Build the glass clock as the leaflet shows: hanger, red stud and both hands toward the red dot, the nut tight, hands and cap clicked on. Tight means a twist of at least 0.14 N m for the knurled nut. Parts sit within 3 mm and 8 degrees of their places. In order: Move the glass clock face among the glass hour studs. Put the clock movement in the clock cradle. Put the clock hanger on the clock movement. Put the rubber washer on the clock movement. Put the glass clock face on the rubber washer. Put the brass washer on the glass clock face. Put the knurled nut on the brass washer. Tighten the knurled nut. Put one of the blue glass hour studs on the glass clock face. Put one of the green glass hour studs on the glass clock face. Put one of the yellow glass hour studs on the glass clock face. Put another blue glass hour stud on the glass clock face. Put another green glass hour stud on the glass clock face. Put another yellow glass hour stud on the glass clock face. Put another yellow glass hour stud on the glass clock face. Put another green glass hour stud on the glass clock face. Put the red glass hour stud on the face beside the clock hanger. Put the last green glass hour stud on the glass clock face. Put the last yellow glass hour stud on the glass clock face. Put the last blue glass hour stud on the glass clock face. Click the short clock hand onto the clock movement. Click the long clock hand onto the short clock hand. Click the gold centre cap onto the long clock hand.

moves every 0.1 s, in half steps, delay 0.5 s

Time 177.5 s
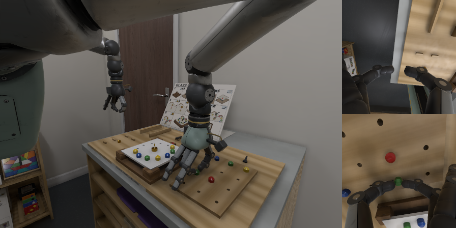C512 R520567361499600500418499442011t500484629i523595636m500512630r477595636e542463297 L433542458500600499575500434018t500519629i523397629m500483630r477398629e363448447

R406466553500560500500i500496502r500496502e467474584
R406482553499562502500r500496502e467494587
R406494553499564502500i500495502
R406504553500564500500i500496502
R409516551502560501500
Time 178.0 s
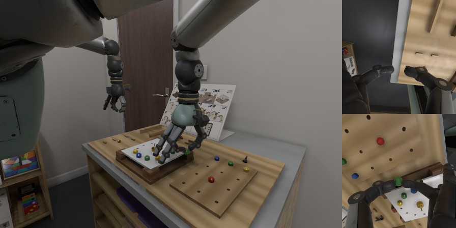C512 R508550368500600501406500466011t500484629i523589639m500513631r477587641e536451307 L433541458500600499575500434018t500519629i523397629m500483630r477398629e363448447

R413532548502556501500e454526587
R435542536502544501500e454514569
R463546520502526501500e469510543
R487534504502510501500
R496516498
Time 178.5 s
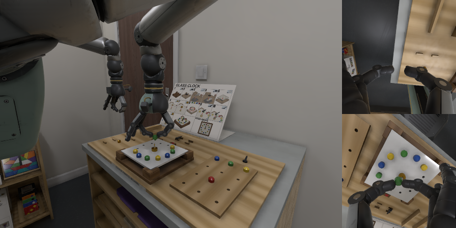C512 R482548383500600500403500524011t500484629i523583642m500513631r477583643e525452331 L433542458500600499575500434018t500519629i523397629m500483630r477398629e363448447

hold
hold
hold
R501500498
R504502497500502500500
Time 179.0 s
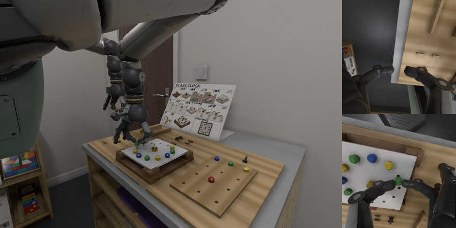C512 R469558390500600500413500549011t500484629i523582643m500513631r477583643e518455342 L432542459500600499575500434018t500519629i523397629m500483630r477398629e363448447

R504506497
R501508498
R499510497
R499506497
R499502497
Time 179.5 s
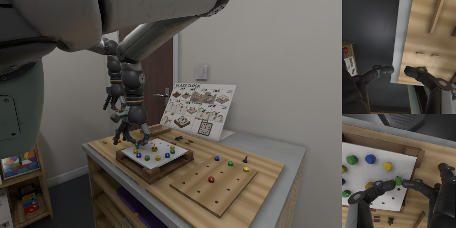C512 R470559390500600501413500549011t500484629i523582643m500513631r477583643e518456342 L432542458500600499575500434018t500519629i523397629m500483630r477398629e363448447

hold
hold
Rt500502498m500497498
Rt500501500m500499500
Rt500499500m500501500
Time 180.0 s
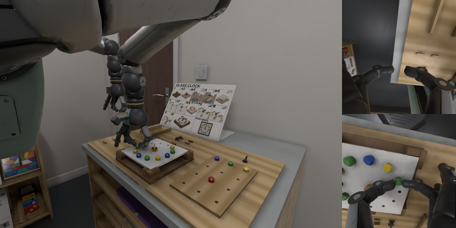C512 R470561390500600501413500550011t500484629i523582643m500513631r477583643e518457343 L433542458500600499575500434018t500519629i523397629m500483630r477398629e363448447

R500494496
R503478495t500498500m500502500
R512462490500506500500t500496500i500508495m500504500r500508495
R538452474500518500500t500497500i500513492r500513492
R565450455500530500500i500513492r500513491
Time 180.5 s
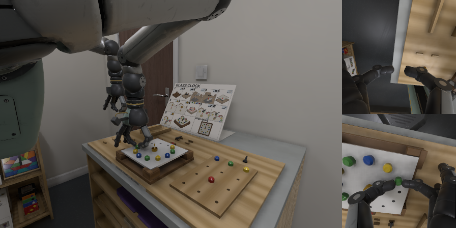C512 R470561390500600501413500550011t500484629i523582643m500513631r477583643e518457343 L433542458500600499575500434018t500519629i523397629m500483630r477398629e363448447

R583462441500538500500i500510493r500511493e551480412
R592476437500542500500i500508494r500508494e550488406
R595488436500544500500i500506495r500506496e545498406
R595496436500546500500e533488404
R592504437498544499500t500501500i500502498r500501499e525492410
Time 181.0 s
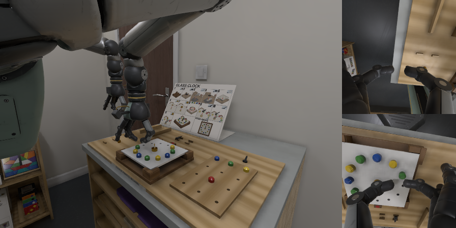C512 R475553387500600501418500557018t500481629i523591637m500516631r477592637e524452333 L432542459500600499575500434018t500519629i523397629m500483630r477398629e363448447

R595510436498544499500r500501499e527510411
R592520437500544500500e527526415
R591530440500542500500e524532422
R582546445500538500500e518538437
R566558453499532497500e515544456
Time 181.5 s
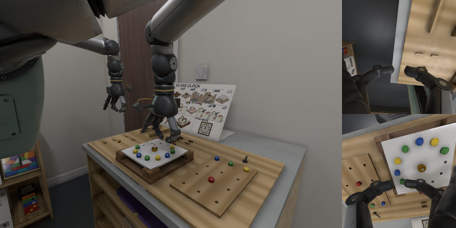C512 R501548370500600501448499585019t500480629i523602630m500517631r477601630e535449306 L433542458500600499575500434018t500519629i523397629m500483630r477398629e363448447

R539556471499520497500e514544476
R518546487501510498500e510536494
R504526496e504518504
Re502506505
hold
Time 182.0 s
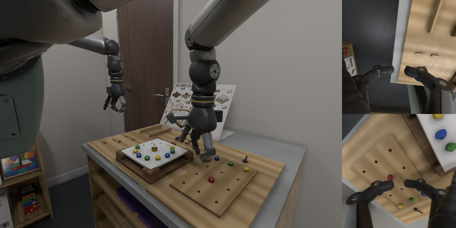C512 R527559354500600501486499599018t500481629i523602629m500517631r477601631e541459286 L433542458500600499575500434018t500519629i523397629m500483630r477398629e363448447

hold
R498498499
hold
hold
R497498501
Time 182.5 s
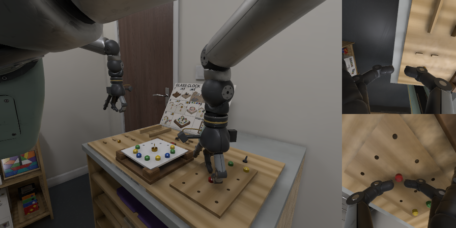C512 R529565352501600501491499600018t500481629i523602629m500517631r477601631e543463285 L433542458500600499575500434018t500519629i523397629m500483630r477398629e363448448

hold
R498498499
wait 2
R498508499t500503500m500496500
R498518499t500505500m500495500
R499518497m500495500
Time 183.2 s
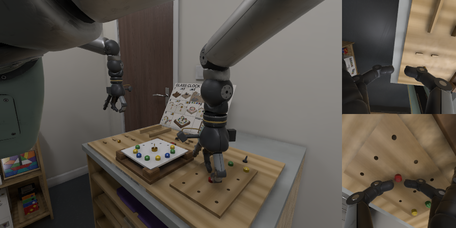C512 R529565353501600501491499600018t500481629i523602629m500517631r477601631e543463286 L433542458500600499575500434018t500519629i523397629m500483630r477398629e363448448

R499510497t500504500m500495500
R498502499500500500500t500500499m500499499
Rt500501498i500498502m500496498r500500499
R498504499t500502498i500494505m500495497r500496503
R499500497i500494505r500494505
R499492497i500494505r500496503
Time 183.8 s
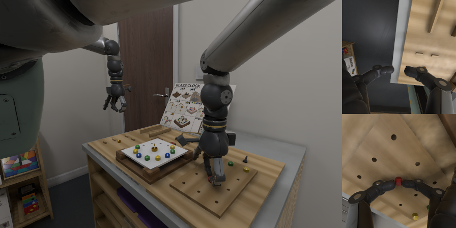C512 R529568353501600501491499600011t500484630i523602629m500513631r477601631e543465286 L433542458500600499575500434018t500519629i523397629m500483630r477398629e363448448

R498482499i500494505r500498502
R494464504500502500500t500504498i500493505r500499501
R487450513500504500500i500493505
R468444545500510500500
R450448573500516500500i500496503r500499501e484466581
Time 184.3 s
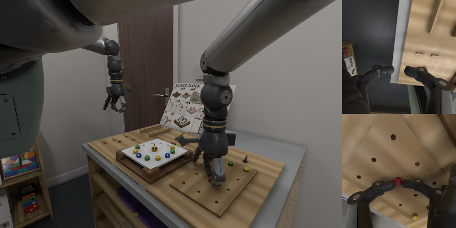C512 R529567353501600501491499600011t500484629i523596635m500512630r477592638e543465286 L433542458500600499575500434018t500519629i523397629m500483630r477398629e363448448

R438460592498520499500e479470604
R433474596500522500500i500499500m500495498e474484610
R429486601500522500500i500502498e468496616
R432496595500522500500e462502611
R432506595502522501500i500498501e457510608
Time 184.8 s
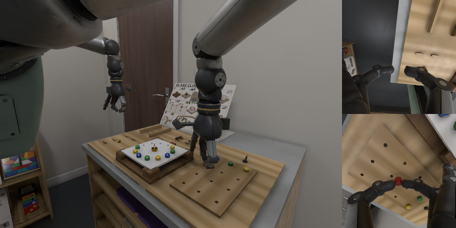C512 R521555364501600501500499600011t500484629i523588640m500512630r477591638e541458295 L433542458500600500575500434018t500519629i523397629m500483630r477398629e363448447

R438514587502520501500i500495503e457516595
R459524558502512501500
R478528531502506501500
R494518508
hold
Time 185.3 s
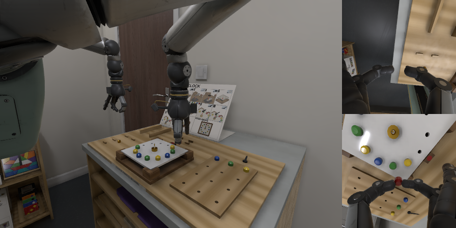C512 R504553389501600500519500598011t500484629i523589640m500512631r477591639e531456325 L433542458500600499575500434018t500519629i523397629m500483630r477398629e363448447

hold
R499498497
hold
R499502497
R499506497500502500500
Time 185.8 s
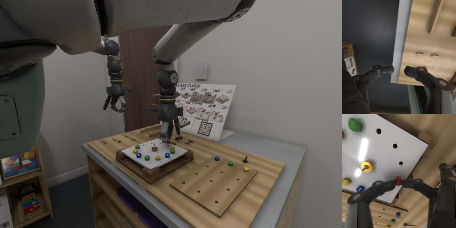C512 R498558398501600500525499597011t500484629i523584642m500512631r477591639e526460334 L433542458500600499575500434018t500519629i523397629m500483630r477398629e363448447

R500508496
R502508496
R501508498
hold
R499500497
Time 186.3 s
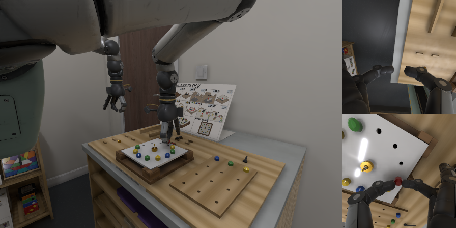C512 R498559398501600500525499597011t500484629i523584642m500512631r477591639e526461334 L433542458500600499575500434018t500519629i523397629m500483630r477398629e362448447

hold
hold
hold
hold
R500500496
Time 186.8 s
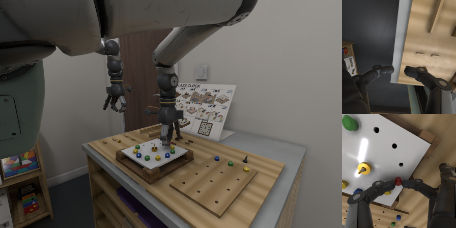C512 R498561398501600500526499597011t500484629i523584642m500512631r477591639e526462335 L433542458500600499575500434018t500519629i523397629m500483630r477398629e363448447

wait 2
R500498496t500503499i500499500
R500496496t500501499m500498499
Rt500499500i500501500m500501500
R501494498i500501500
R502478496t500499500
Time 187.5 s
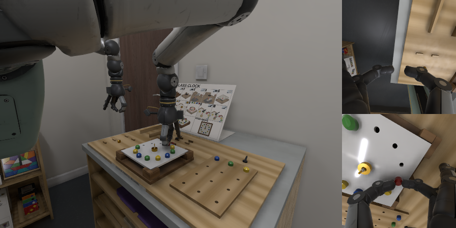C512 R498561398501600501526499597011t500484629i523584642m500512631r477591639e527462335 L433542458500600499575500434018t500519629i523397629m500483630r477398629e363448448

R509462491500498500500t500497500i500507495m500504500r500505496
R548466475500492500500i500511493m500504500r500507495
R590484456500486500500t500498500i500513491r500507494e531484439
R614496443500484500500i500511492r500507494e535488426
R619502441500484500500i500508494e533496427
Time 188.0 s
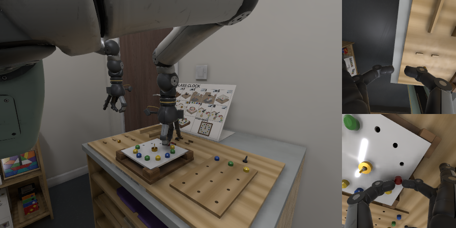C512 R498559398501600500526499597012t500483629i523584643m500513631r477591639e527461334 L433542458500600499575500434018t500519629i523397629m500483630r477398629e363448447

R621508442500482500500r500504497e530504432
R616512444500482500500i500502498e524506438
R608522447501484498500i500502498r500501499e520514452
R601532450501486498500i500503497e515520465
R569538465500490500500
